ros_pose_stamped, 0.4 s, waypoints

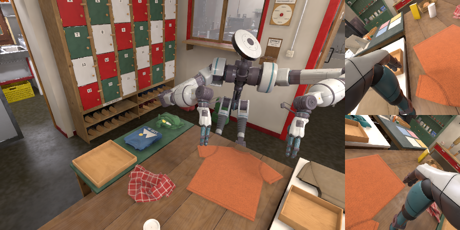R 759 -163 217, -1 -1 -100, 98 19 -1, 119, tips 21 -14 152, 30 130 154, 6 130 155. L 698 302 217, -1 0 -100, -100 9 1, 119, tips 21 14 152, 30 -130 154, 6 -130 154. Base. Camera 1706 -55 902, -82 -27 -51, -32 95 2
right_pose: {position: {x: 0.7589, y: -0.1626, z: 0.2165}, orientation: {x: -0.636, y: -0.771, z: 0.004, w: 0.001}}
right_gripper: {position: 0.1190}
right_thumb: {thumb_x: 0.0213, thumb_y: -0.0136, thumb_z: 0.1519}
right_index: {index_x: 0.0299, index_y: 0.1296, index_z: 0.1536}
right_middle: {middle_x: 0.0058, middle_y: 0.1303, middle_z: 0.1545}
left_pose: {position: {x: 0.6980, y: 0.3019, z: 0.2169}, orientation: {x: 0.675, y: -0.738, z: -0.004, w: 0.003}}
left_gripper: {position: 0.1190}
left_thumb: {thumb_x: 0.0214, thumb_y: 0.0135, thumb_z: 0.1519}
left_index: {index_x: 0.0299, index_y: -0.1296, index_z: 0.1536}
left_middle: {middle_x: 0.0058, middle_y: -0.1301, middle_z: 0.1545}
base: {forward: 0.0000, left: 0.0000, turn_left: 0.000}

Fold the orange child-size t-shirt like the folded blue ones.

right_pose: {position: {x: 0.7592, y: -0.1632, z: 0.2162}, orientation: {x: -0.636, y: -0.771, z: 0.004, w: 0.001}}
right_thumb: {thumb_x: 0.0212, thumb_y: -0.0135, thumb_z: 0.1519}
right_index: {index_x: 0.0300, index_y: 0.1295, index_z: 0.1536}
right_middle: {middle_x: 0.0057, middle_y: 0.1302, middle_z: 0.1545}
left_pose: {position: {x: 0.6982, y: 0.3013, z: 0.2169}, orientation: {x: 0.674, y: -0.738, z: -0.004, w: 0.002}}
base: {forward: 0.0233, left: 0.0324, turn_left: -0.039}
